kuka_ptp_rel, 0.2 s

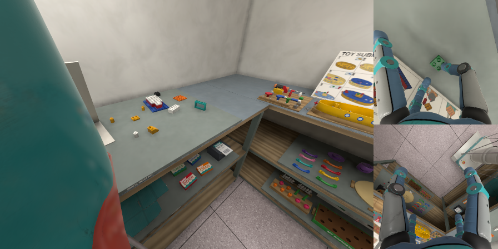R joints 77 75 -55 98 -81 103 132, 456 -360 351, 0 0 -100, 1 100 0, 126, tips 0 -73 123, 72 0 123, 0 72 123, -72 0 123. L joints -2 107 -112 84 47 33 -37, -106 727 61, 0 2 -100, -20 98 2, 32, tips 0 23 123, 96 0 109, 0 -23 123, -96 0 108. Torso joints 516. Base. Head 52 34. Camera 131 69 327, 51 65 -57, 78 -62 0

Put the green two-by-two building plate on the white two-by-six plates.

L: PTP_REL {A1 0.16, A2 -1.84, A3 0.17, A4 -2.48, A5 -1.56, A6 0.28, A7 2.29}
L: GRIP(32.7)
